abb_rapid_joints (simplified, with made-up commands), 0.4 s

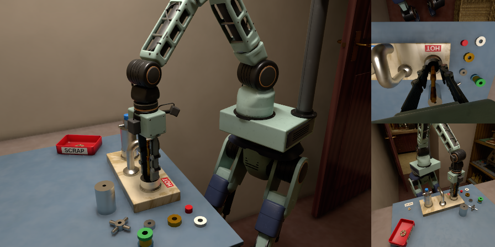R joints 17 28 16 109 -10 45 9, 489 -38 101, 0 0 -100, 9 100 0, 32. Torso joints 364. Base. Camera 992 601 581, -66 -65 -39, -70 71 0
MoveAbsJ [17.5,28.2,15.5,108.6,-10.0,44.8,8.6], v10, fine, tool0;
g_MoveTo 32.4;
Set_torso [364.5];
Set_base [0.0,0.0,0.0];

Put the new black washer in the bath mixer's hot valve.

MoveAbsJ [17.1,29.3,15.3,108.5,-10.4,44.6,8.9], v20, fine, tool0;
g_MoveTo 44.6;
Set_torso [363.5];
Set_base [0.1,0.0,0.0];
